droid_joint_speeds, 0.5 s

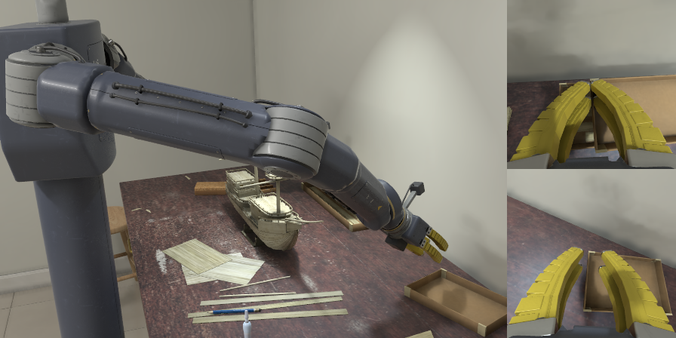R joints 81 25 -121 73 32 -23 -98, 812 -125 87, 68 33 -66, 48 -87 6, 28. L joints 33 47 -34 76 52 -52 -134, 748 514 77, 72 5 -69, 19 -97 13, 0. Camera 314 -1202 666, 8 95 -31, 99 -10 -4

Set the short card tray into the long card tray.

[-0.04, -0.02, 0.01, -0.07, -0.03, 0.03, 0.00, 0.75, -0.01, -0.02, -0.01, -0.04, -0.02, 0.04, -0.02, 1.00]
